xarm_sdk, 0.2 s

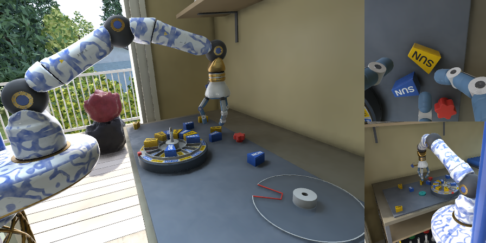R 616 -229 75, -1 1 -100, 60 -80 -1, 47, tips 0 -52 147, 19 11 146, -18 11 147. Base. Camera 44 -768 318, 57 77 -29, 78 -62 -10
arm.set_servo_cartesian([615.6, -228.7, 74.6, -179.4, 0.3, 37.2])
arm.set_gripper_position(283)
arm.move_thumb(0.0, -52.1, 146.9)
arm.move_index(18.7, 10.9, 146.4)
arm.move_middle(-18.5, 10.6, 146.6)
base.move(0.0, 0.0, 0.0)

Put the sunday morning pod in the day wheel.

arm.set_servo_cartesian([631.3, -223.1, 65.7, -179.9, -0.2, 35.2])
arm.set_gripper_position(282)
arm.move_index(19.2, 11.0, 146.3)
arm.move_middle(-18.7, 11.3, 145.9)
